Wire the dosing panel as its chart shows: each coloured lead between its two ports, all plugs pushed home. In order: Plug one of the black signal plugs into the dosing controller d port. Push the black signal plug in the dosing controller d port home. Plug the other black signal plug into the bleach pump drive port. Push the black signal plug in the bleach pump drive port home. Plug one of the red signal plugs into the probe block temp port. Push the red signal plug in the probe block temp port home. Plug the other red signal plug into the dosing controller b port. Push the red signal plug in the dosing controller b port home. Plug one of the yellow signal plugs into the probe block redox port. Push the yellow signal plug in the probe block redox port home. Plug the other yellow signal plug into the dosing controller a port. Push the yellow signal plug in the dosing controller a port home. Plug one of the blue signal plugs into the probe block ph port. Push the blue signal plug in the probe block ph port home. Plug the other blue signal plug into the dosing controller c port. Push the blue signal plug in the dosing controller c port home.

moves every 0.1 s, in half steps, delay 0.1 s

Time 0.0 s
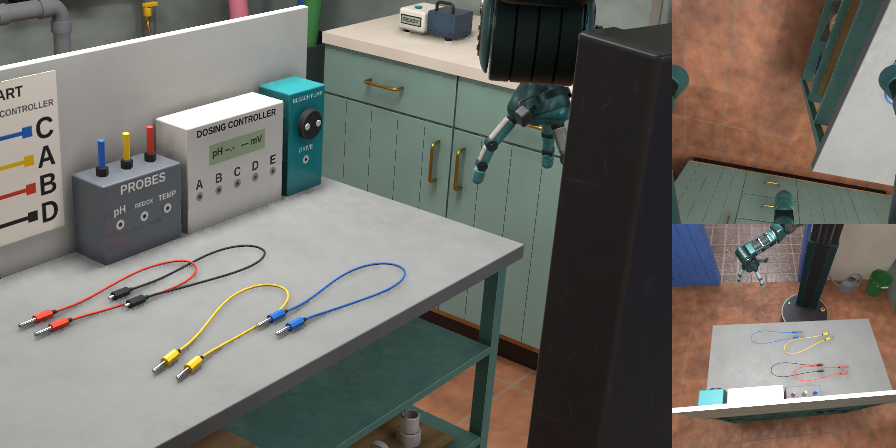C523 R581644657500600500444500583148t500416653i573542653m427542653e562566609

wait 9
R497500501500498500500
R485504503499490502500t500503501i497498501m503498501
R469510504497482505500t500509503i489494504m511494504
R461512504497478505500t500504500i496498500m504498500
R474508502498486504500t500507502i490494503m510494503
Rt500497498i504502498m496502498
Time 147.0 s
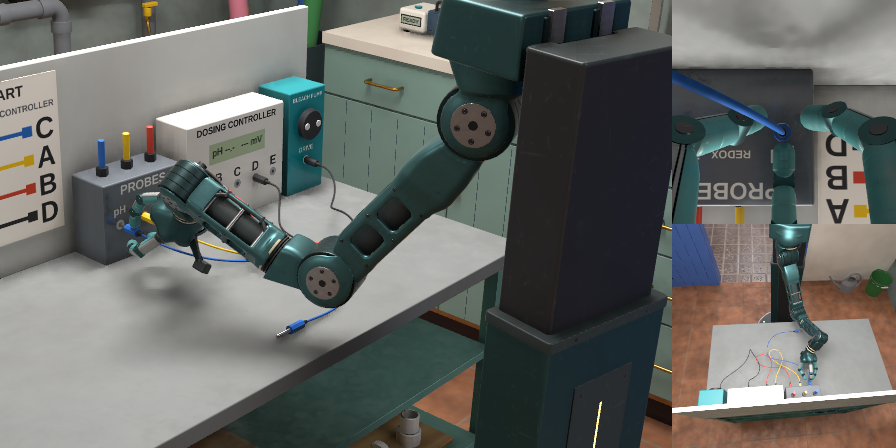C523 R423690692434552555424457450030t500476652i521512652m481511651e505676631

Rt500499501m498501501
hold
Rt500504500i497498500m504498500
Rt500505500
Rt500505500i497498500m504498500
Rt500505500i496498500m504498500
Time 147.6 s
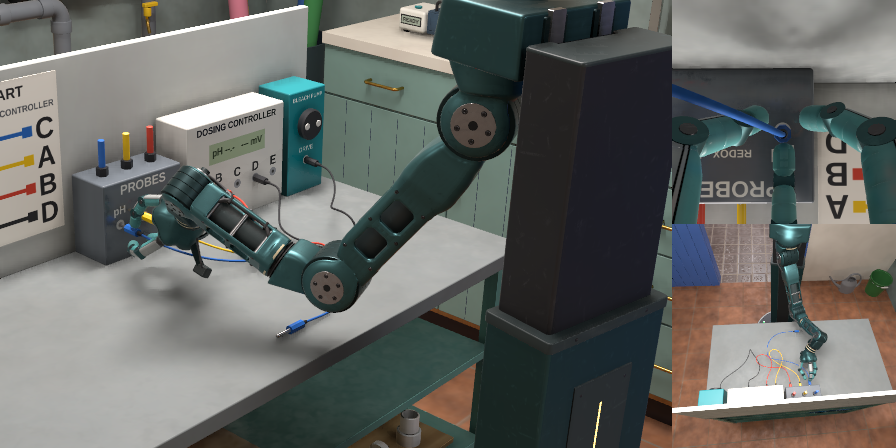C523 R423691692434550555425456450029t500477652i520511652m481511652e507677630

Rt500505500m504498500
Rt500505500i496498500m501500500
Rt500505500i496498500m499500500
Rt500505500i496498500
Rt500505500i496498500
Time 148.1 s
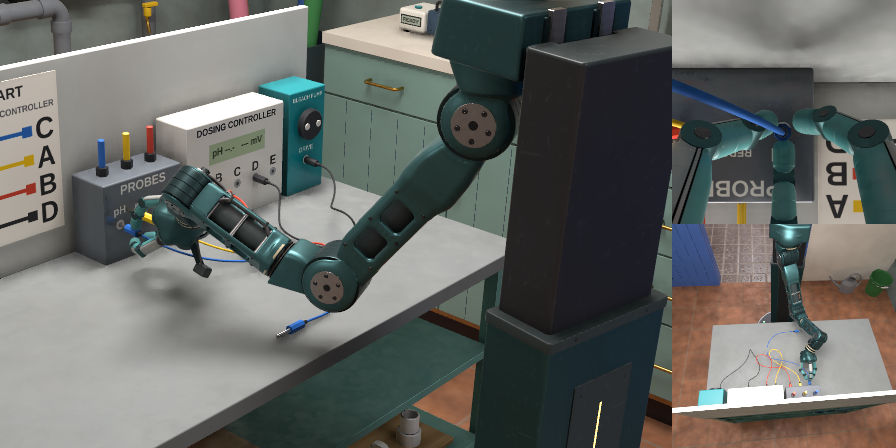C523 R424691692434550555425456450017t500485653i515509652m484509653e507677630

Rt500505500i496498500
Rt500505500i496498500
Rt500500499i496498500
R497500501t500499499i496498500
R494502506i496497500
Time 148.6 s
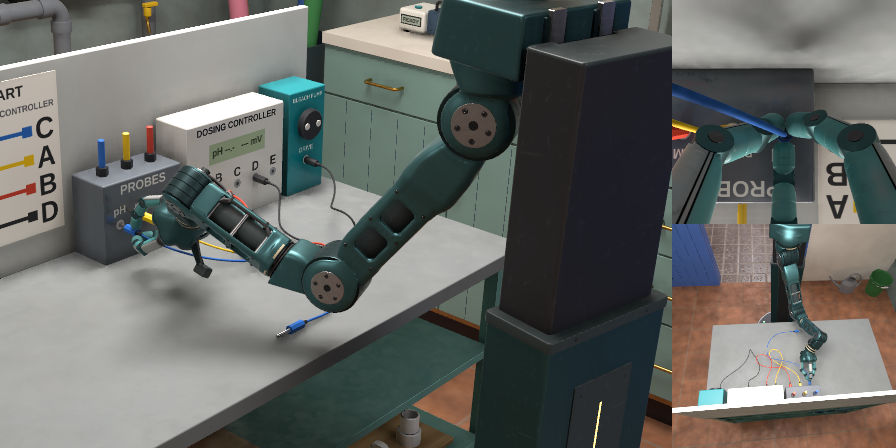C523 R424691692434551555425457450010t500491653i509505653m482510653e507677630

R492502509502500501500t500504499i497498498m504497498
R492500509t500509496i491495494m511494495
R489500510t500513494i486492490m516491492
R485502512t500513493i484491489m517490491
R487502513t500513493
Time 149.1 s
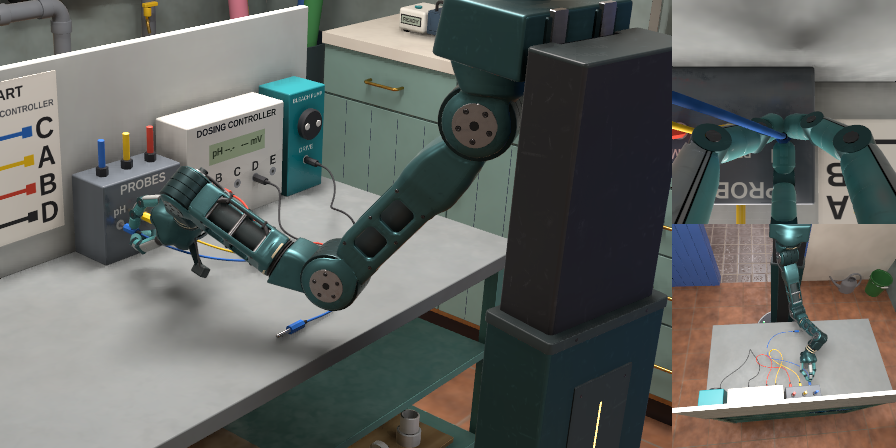C523 R422691693434550556425457450007t500492652i507504652m484509652e506676631

R488502511
R485504512
R483504515
R483504515
R483502515
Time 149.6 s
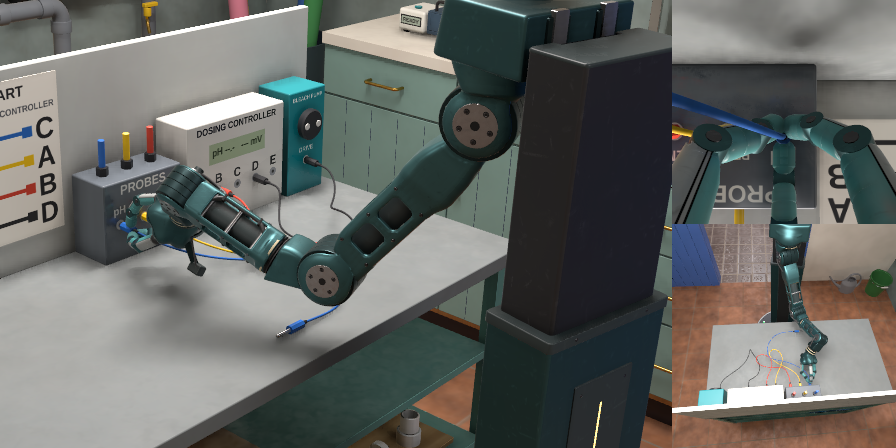C523 R421691695433549556425457450006t500492652i506504652m484509652e504675632

R485502512
hold
hold
R492502505i486492490
R496500502t500508495i490494493m514492493
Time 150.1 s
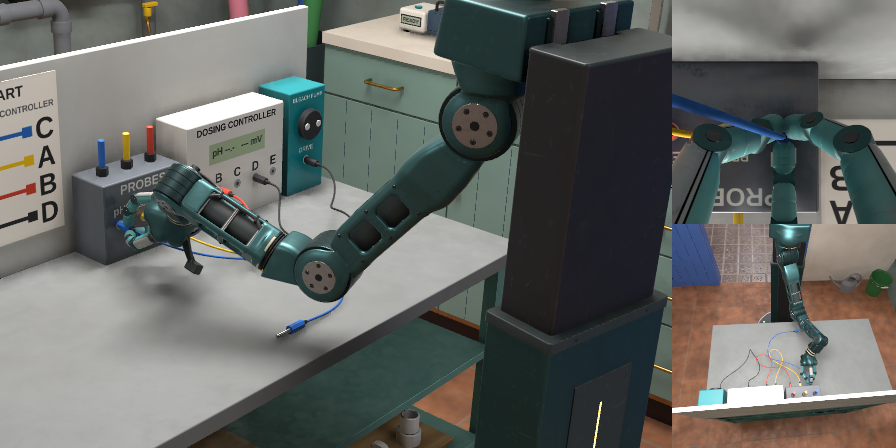C523 R420691696434550556425457450006t500492652i506504652m484509652e503674633

R497498501t500496499i502501499m505497498
R500496500t500494500i505503501m504498500
R501494498t500488501i511506501m499501500
R505490496t500484501i515509501m494504500
R511474490t500489500i512507500m493504500
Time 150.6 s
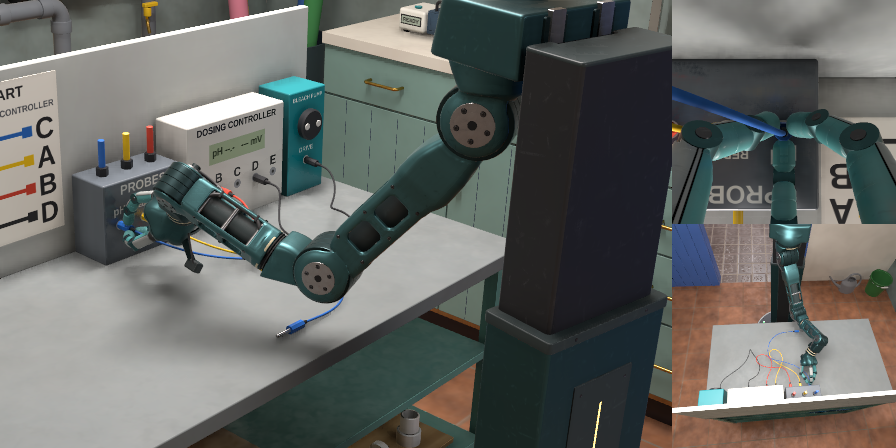C523 R420690696433550556425456450012t500487652i510506652m485509652e503674632

R519456486t500496500i505503500m496503500
R533442474498496499500
R548440466498488499500t500502500i499499500m501500500
R564456463499478497500t500503499i497498499m504498499
R575478465499470497500t500501500i499499500m501500500
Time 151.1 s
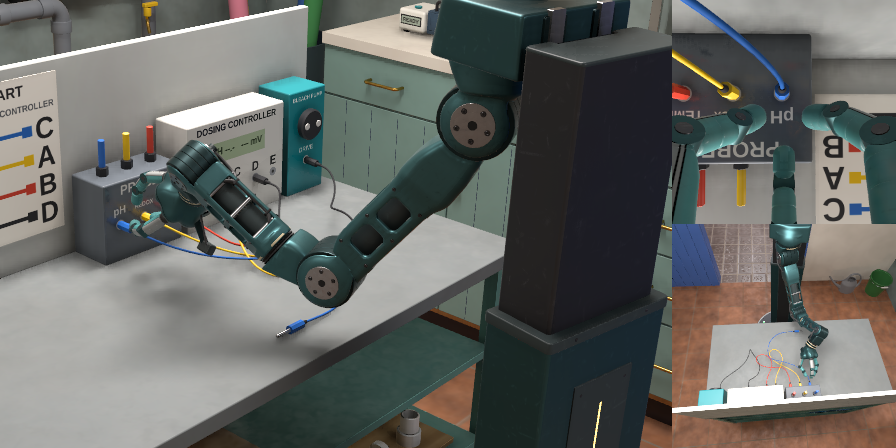C523 R426679690432550553427456447033t500476652i521512652m479512652e506676631

R575496467499464497500t500503499i496498498m504498498
R573508471499462497500t500499501i501500501m499501501
R574514474499462494500
R575516472497462493500
R576518470496462495500
